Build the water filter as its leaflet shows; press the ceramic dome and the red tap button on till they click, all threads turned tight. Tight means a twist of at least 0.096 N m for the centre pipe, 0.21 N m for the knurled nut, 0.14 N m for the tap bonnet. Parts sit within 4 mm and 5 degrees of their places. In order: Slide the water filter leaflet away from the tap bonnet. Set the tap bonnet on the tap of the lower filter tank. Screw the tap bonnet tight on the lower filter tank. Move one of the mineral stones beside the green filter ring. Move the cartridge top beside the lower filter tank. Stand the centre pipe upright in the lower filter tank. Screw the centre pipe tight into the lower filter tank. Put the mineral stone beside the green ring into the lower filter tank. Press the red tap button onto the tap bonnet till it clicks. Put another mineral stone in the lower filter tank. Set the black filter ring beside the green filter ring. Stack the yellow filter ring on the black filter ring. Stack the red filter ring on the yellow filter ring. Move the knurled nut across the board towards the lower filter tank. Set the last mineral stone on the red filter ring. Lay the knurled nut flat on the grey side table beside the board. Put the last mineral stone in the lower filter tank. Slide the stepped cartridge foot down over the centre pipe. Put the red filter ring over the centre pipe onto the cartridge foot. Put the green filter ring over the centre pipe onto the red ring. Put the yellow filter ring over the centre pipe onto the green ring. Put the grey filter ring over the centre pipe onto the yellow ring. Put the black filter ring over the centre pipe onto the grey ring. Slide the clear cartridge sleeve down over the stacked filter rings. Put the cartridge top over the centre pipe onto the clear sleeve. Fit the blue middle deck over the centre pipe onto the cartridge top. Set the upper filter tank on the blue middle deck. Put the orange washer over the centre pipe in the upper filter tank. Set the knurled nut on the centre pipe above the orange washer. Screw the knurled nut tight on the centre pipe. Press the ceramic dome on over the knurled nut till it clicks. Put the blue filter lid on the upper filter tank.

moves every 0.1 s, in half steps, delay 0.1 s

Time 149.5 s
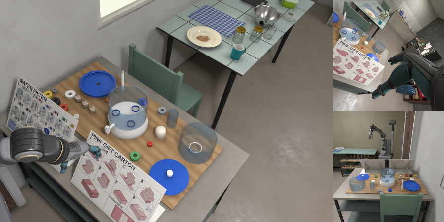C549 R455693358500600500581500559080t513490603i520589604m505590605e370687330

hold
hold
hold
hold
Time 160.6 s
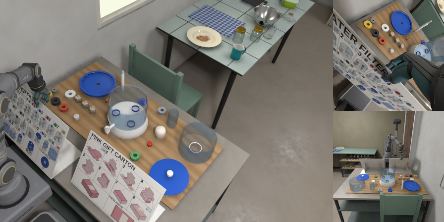C549 R379773476469587460553550568000t513532604i520544605m505543606e379689402

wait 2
Rt500504498i499499499m500497498
Rt500501500i500499500m500499500
Rt500499500i500501500m500501500
Rt500499500i500501500m500501500
Rt500498500i500502500m500502500
Rt500497500i500503500m500503500
Rt500494500i500506500m500507500
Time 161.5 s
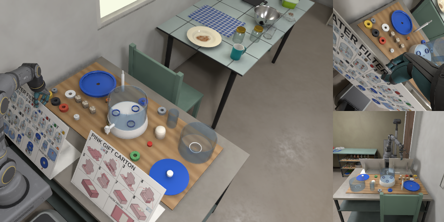C549 R379773476469586460553550568003t513530604i520546605m505545606e379689402

Rt500489500i500512500m500513499
Rt500490500i500512500m500513499
Rm500509500
hold
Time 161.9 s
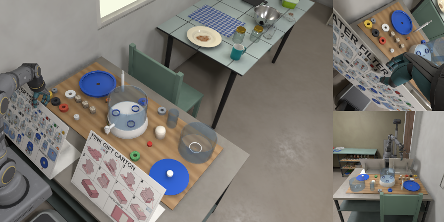C549 R378773476469586460553550568023t513521604i520556605m505557605e379689402

Rt500499500
R502496500
R507488505
R509474511
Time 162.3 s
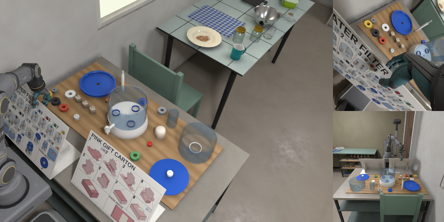C549 R379773476469586460553550568030t513518604i520560605m506561605e379689402

R516462518
R519454522
R521450524
R521454522
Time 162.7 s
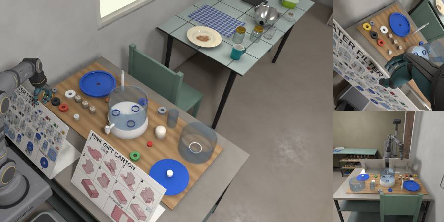C549 R381767478469586460553550568030t513518604i520560605m506561605e380689403

R516466514
hold
hold
hold
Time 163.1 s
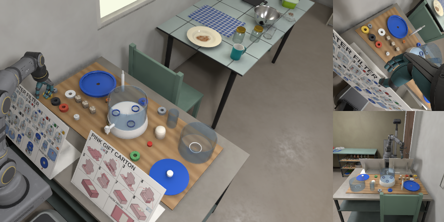C549 R383762481469586460553550568030t513518604i520560605m506561605e380689404

hold
R507494507504492498500t500497500i500503500m500503500
R514494516507482495500t500495500i500506500m500506500
R528516531513466492500
R537548542521450489500
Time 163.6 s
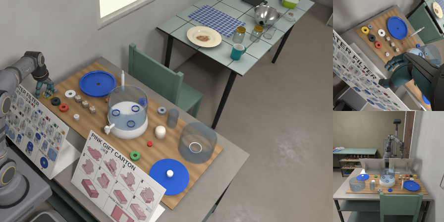C549 R383762482471587461551549571035t512516604i520563605m506563606e380689404

R546584551525440489500
R551606554529434489500
R551618554531434490500
R553624554534432494500
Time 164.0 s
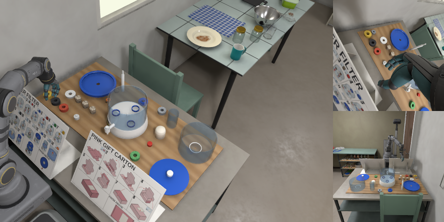C549 R390772489487593465531538587040t512513604i520566605m506566606e384692408

R553626554534432496500
R555628554534434500500
R552630552532436502500
R550628548531440506500
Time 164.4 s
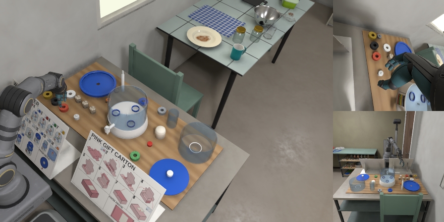C549 R397789497499597476502524597041t512513604i520566605m506567606e394700416

R545618543529446507500
R541604537525454507500
R534582530521464506500
R525562521515474506500
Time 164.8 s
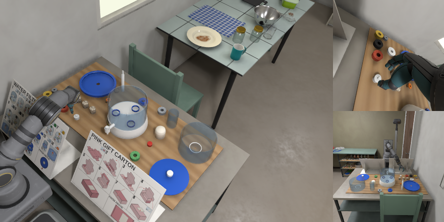C549 R406810506502600493467507594041t512513604i520566605m506567606e413717420

R516538512509484505500
hold
hold
R502502500
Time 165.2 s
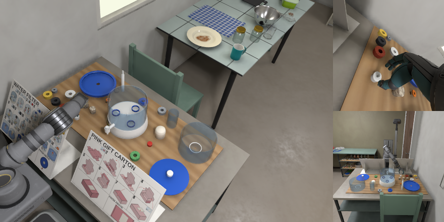C549 R409818509500600499456501590041t512513604i520566605m506567606e420729420

hold
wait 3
R498498500
hold
hold
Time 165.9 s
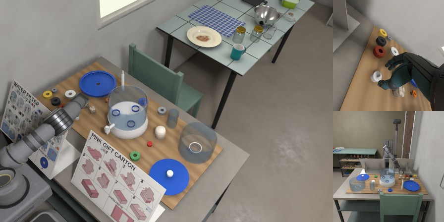C549 R409819509500600499456500590041t512513604i520566605m506567606e420730420

hold
hold
R498510498
R498522498502498500500
R498536496
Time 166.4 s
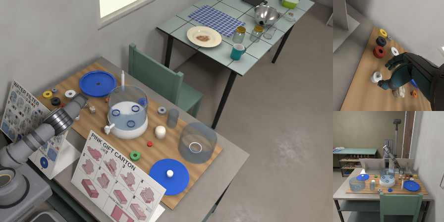C549 R408819509500600500456500590041t512513604i520566605m506567606e420730421

R498542498
R500544498
R500542498
R500530498
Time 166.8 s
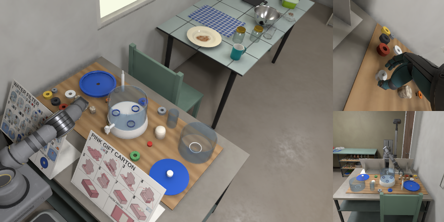C549 R408826509500600500455500589041t512513604i520566605m506567606e421734421

R500518498
hold
hold
hold
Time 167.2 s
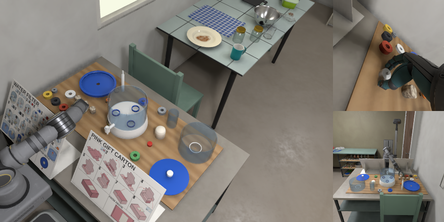C549 R408829508500600500455500589041t512513604i520566605m506567606e421737422

hold
Rt500506500i500495500m500495500
hold
Rm500494500
Rt500504500i500496500m500494500
Rt500504500i500496500m500494500
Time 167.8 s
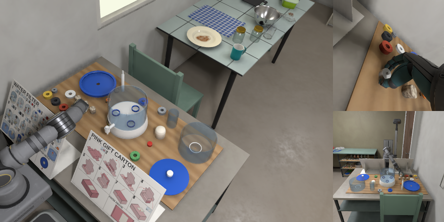C549 R408829508500600500455500589031t513518604i520562605m506562606e421737422

Ri500496500m500494500
Rt500499500i500496500m500500499
Ri500496500m500500499
Ri500495500
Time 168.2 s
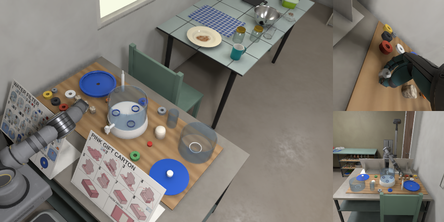C549 R408829508500600500455500589026t513519605i520557605m506558606e421737422

Rt500505500i499500500m500497500
Rt501510498i499499499m500496499
Rt501507499i500501500
Ri500498499
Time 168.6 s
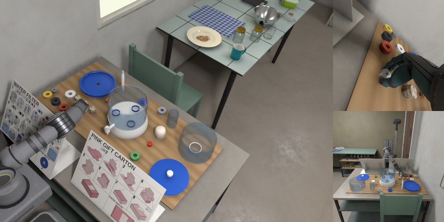C549 R408829508500600500455500589025t513519605i520556605m506557605e421737422

Rt500506499i500497499
hold
hold
R504478500500502500500
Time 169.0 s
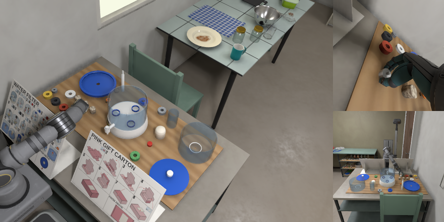C549 R408829508500600500455500589024t513520605i520556605m506557605e421737422

R507456495500506500500
R526432485500526500500
R549418470500548500500
R569410456500570500500
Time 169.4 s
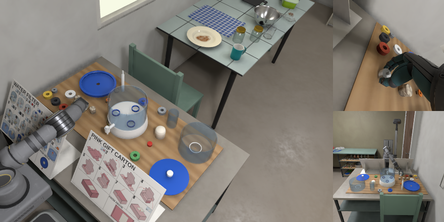C549 R408825508500600500457500590024t513520605i520556605m506557605e421732421

R582406446500582500500t500507499m499496499
R590404443500588498500t500508498i500497499m499495498
R592404441500592498500t500509498i499496499
R594402443500594498500
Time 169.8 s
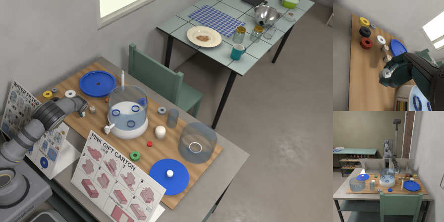C549 R420810501500600500496500600024t513520605i520556605m505557605e414713415

R594400443502594498500
R594398443502594498500
R592400445502594498500
R592408445502594498500
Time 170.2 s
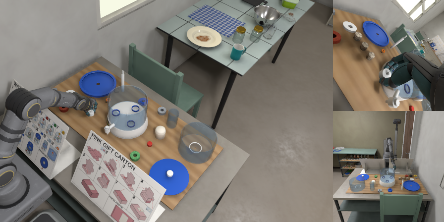C549 R432798492501600500539500592023t513520604i520556605m505557605e396699414

R592426445500592498500
R587464449500586498500
R575506455500576498500
R553548470498554496500
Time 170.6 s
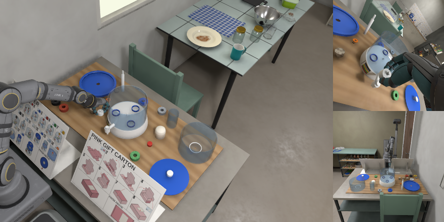C549 R448784482500600500582500557023t513520604i519556605m505557605e381697417

R530576482
R513580494t499508498i500497500
R506570497t499506499i500498500m501497499
R502546498
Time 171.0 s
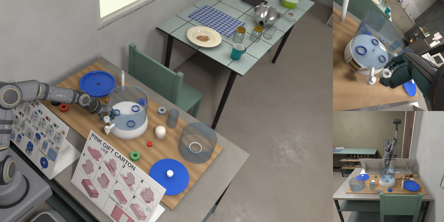C549 R455793479501600500593499537023t513520604i520556605m505557605e378704426

R500524498500500500500m500496499
hold
hold
hold
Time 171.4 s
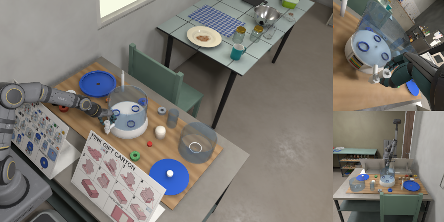C549 R455799478502600499593499536024t512520604i520556605m505557605e379707428

hold
R500508500
R500516500502500502500
R500524500
R500526500
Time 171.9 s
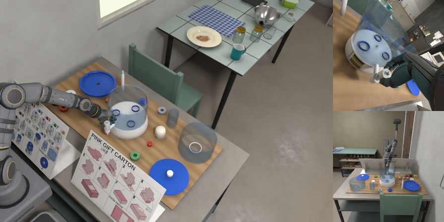C549 R454800478501600500593499536024t512520605i520556605m505557605e379707429

R500524500
R500520500
R500516500
R500512500
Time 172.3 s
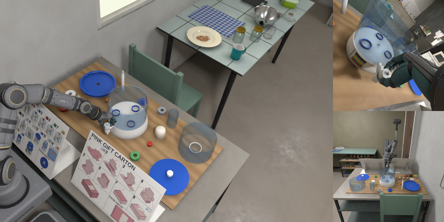C549 R454804479501600500593499536024t512520605i520556605m505557605e380709430

R500508500
Rt501507499
hold
Rt502508498i500497499
Rt502509498m500495499
hold
Rt501511497i499496499m500494498
Rt502515496i499494498m500492497
R502502500500504500500t502516496
R502504500500526500500i499493498m500492497
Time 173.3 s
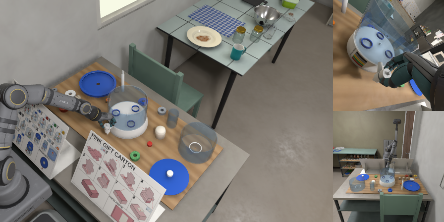C549 R454805479501600500593499536023t512521604i520555605m505557605e380710431

R502502500500552500500i499494499
R504502500500584500500
R504502500500608500500
R504502500500624500500
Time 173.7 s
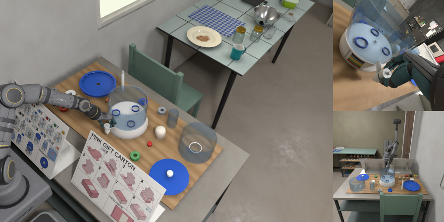C549 R454805478501600500599499516022t512520604i520555605m506556605e374716435

R502502500500632498500
R502502500498634498500
R502502498498632498500
R502502498498616500500
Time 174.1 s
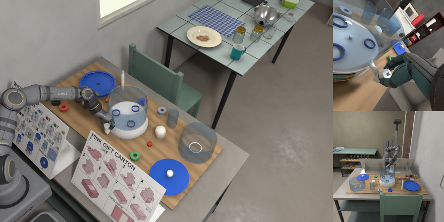C549 R455805478500600500587500451022t511520604i520554605m506556605e373732442

R500502498498596500500
R500502498498562500500
R500502498500534500500
R500502498500514500500t505516496m499491497
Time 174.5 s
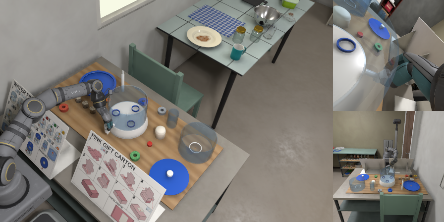C549 R455805478501600499549499413022t511521604i520555605m506557605e389744442

hold
hold
hold
Rt502512497i499495499m500494498
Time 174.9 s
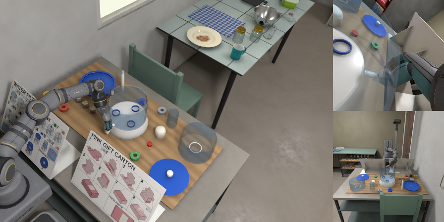C549 R455805478501600499543499410022t513521604i520555605m505557605e391745442

R502502500500498500500t500504499i500498499m500498499
Rt500499500i500501500m500501500
R502502500500494500500t500499500i500501500m500501500
R502500500500476500500t500498500i500502500m500502500
R500498500502452500500t500498500i500502500m500502500
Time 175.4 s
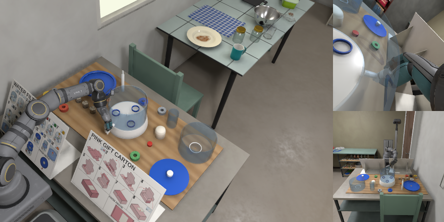C549 R455805478501600499544499410026t512519604i520556605m505558605e391745442

R500496498502424500500t500495500i500507500m500506500
R498496498502400500500
R498496496500386500500i500505500
R498498496500380500500
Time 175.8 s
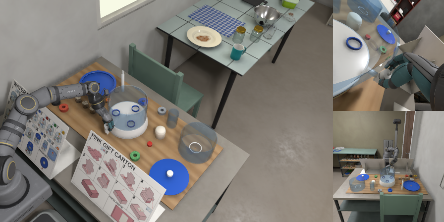C549 R455805478501600500571500429035t512515604i520562605m505563605e379737443

R500498496500378500500
R500498496500380500500
R500498498500392500500
R500498498500412498500
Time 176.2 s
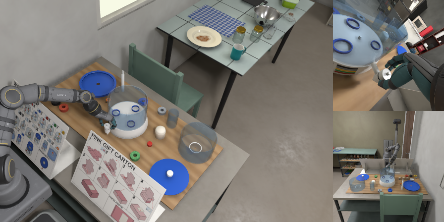C549 R455805478499600500599501487038t512514604i520564605m505564605e371723439

R500498500500442498500
hold
hold
hold
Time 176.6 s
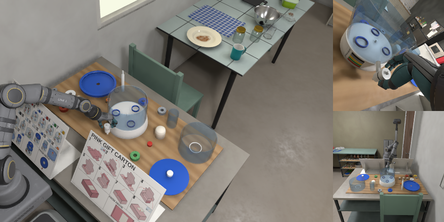C549 R455805478500600500597500525038t512514604i520564605m505564605e377713433

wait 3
Rt500503500i500498500m500498500
Rt500506500i500495500m500496500
Rm500496500
Rt500505500i500496500m500496500
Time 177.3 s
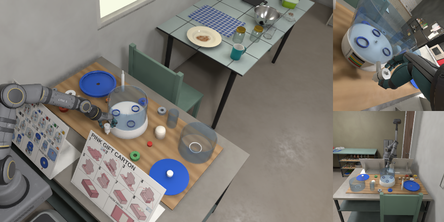C549 R455805478500600500596500526034t512516604i520562605m505563605e377712433

Rt500499500i500496500m500496500
Ri500496500m500496500
Ri500496500m500496500
Ri500501500m500496500
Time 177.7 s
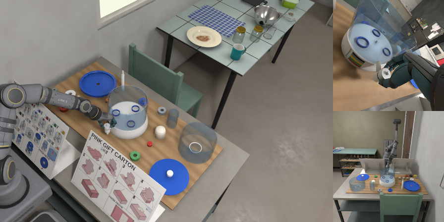C549 R455805478500600500596500526027t512517604i520557605m505557605e377712433

Ri500501500m500496500
Rt501504500i500498500m500499500
Rt501509499i499494499m500497499
Ri499495499m500498499
R500500500500504500500m500497499
R500500500500522500500t501509498i500495499m500496498
R500500500500548500500t501510498i500494499m500495498
R500498500500578500500
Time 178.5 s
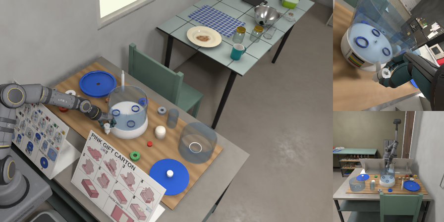C549 R455805478500600500597500524024t512519605i520556605m505555605e377713433

R500498500500600500500i499494498
R500498500500614500500t501512497m500495498
R500498500500620500500t502510497
R500498500500622498500t502512497
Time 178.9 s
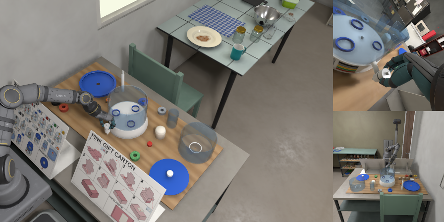C549 R455805478499600500598501478023t512519604i521555605m505555605e371725440

R500498498500620498500t503513497i499494499m500494498
R500498498500608498500t504515496i498493498m500493497
R500498498500588500500
R500498498500558502500
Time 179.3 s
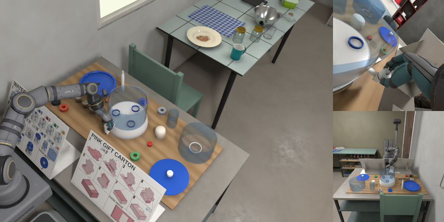C549 R455805478501600500565500424023t511520604i520555605m505556605e381739443

Ri499492498
R500498498500512502500
Rt502511497i499493498m499494498
Rt502509498i499494498m499495498
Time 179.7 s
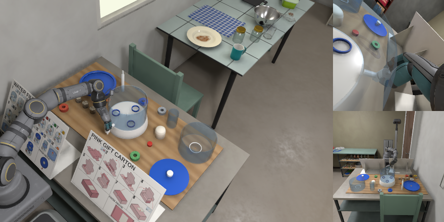C549 R454805478500600500544500410023t513520604i520556605m506555605e389744442

R502498500
Rt501509498
Rm500496499
hold
hold
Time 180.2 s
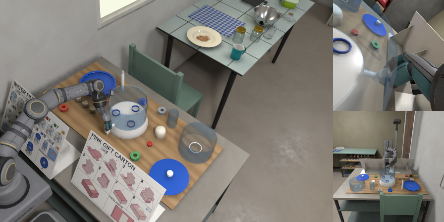C549 R454805478500600500544500410023t513520604i520556605m505555605e390744442

hold
hold
R502498500
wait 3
Rt500505499i499497499m500498499
R502498500500498500500t501500500i500500501m500499500
Rt500499500i500501500m500501500
R502498500500494500500t500499500i500501500m500502500
R502498500500476500500t500498500i500502500m500502500
R502498500500452500500t500497500i500503500m500503500
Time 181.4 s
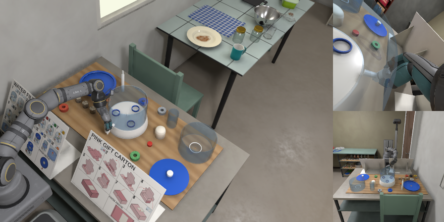C549 R455805478500600500545500411026t512518604i520557605m505557605e390744442

R502498500500424500500t500495500i500506500m500507500
R500500498500402500500t500497500
R500500498500386500500i500504500m501504500
R500498496500380500500e427418476
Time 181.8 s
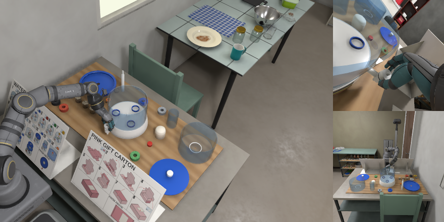C549 R455805478500600500576501435037t512514604i520563605m505564605e379737443

R500498498500378500500
R502498498500380498500
R502500498500394498500
R502500498502412498500
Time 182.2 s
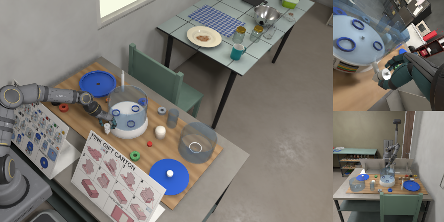C549 R455805478499600500600501495038t512514604i520564605m505564605e371723439

R500498500502442498500
hold
hold
R502498500500496500500
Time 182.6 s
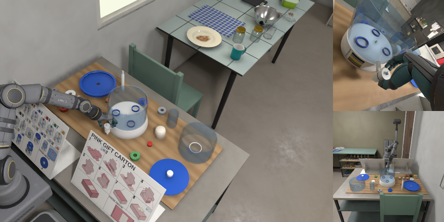C549 R455805478500600500597500526038t512514604i520564605m505564605e377713433

hold
hold
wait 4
R502502498
hold
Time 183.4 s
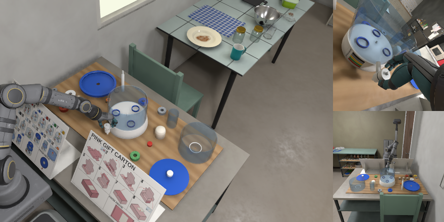C549 R455805478500600500596500527038t512514604i520564605m505564605e377713433

hold
R500500500
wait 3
Rt500505500i500495500m500495500
hold
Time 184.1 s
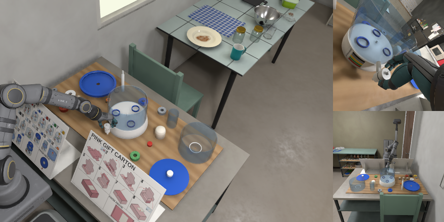C549 R455805478500600500596500527038t512514604i520564605m505564605e377713433

Rt500505500i500494500m500495500
Rt500504500i500494500m500495500
Rt500499500i500494500m500495500
Ri500494500m500495500
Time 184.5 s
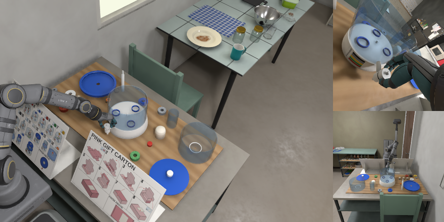C549 R455805478500600500596500527027t512518604i520558606m505558605e377713433

Rt501500500i500498500m500499500
Rt501508499i499497499m500498499
Rt501515497i499494498m500496498
Rt501518496i498492497m500493497
R502500498500512500500i499491497
R502498498500536500500t502517496i499490497m499492497
